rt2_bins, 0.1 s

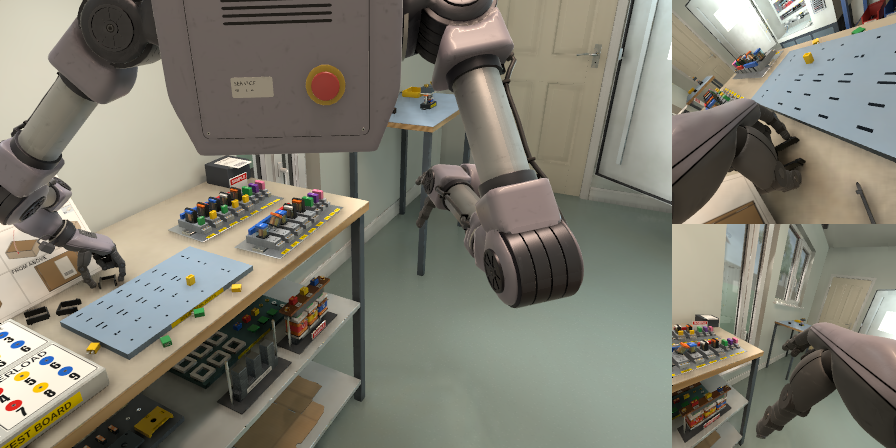R 316 -239 211, 45 38 -81, 89 -17 42, 96, tips 15 -12 123, 26 105 124, 5 106 125, -16 106 122, -40 102 103. L 336 515 16, 1 -2 -100, -52 86 -2, 30, tips 15 -15 124, 23 -77 125, 5 -44 75, -11 -40 67, -27 -38 60. Base. Camera -698 -74 655, 90 2 -44, 1 -100 -3

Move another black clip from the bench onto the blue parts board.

0 128 128 128 128 128 128 0 128 128 128 128 128 128 128 128 128 128 128 128 128 128 128 128 128 128 128 128 128 181 128 126 128 128 130 128 128 128 128 128 128 128 128 128 128 128 128 128
